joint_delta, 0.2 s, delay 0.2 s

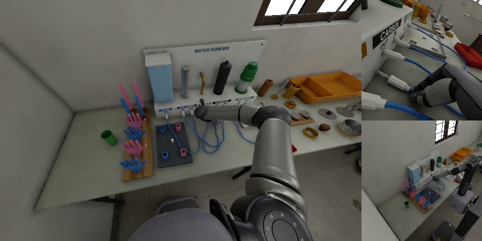R joints 93 43 54 88 58 84 -7, 541 -310 13, 40 -14 -91, -32 -95 0, 0, tips 12 30 105, 14 44 106, 5 37 56, -8 34 50. Torso joints 809. Base. Head -11 53. Camera 123 -16 624, 59 -11 -80, -19 -98 0

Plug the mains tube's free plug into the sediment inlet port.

R532559459597399433450500t502515495i503484495m500500498r500501498 T499 B500500500
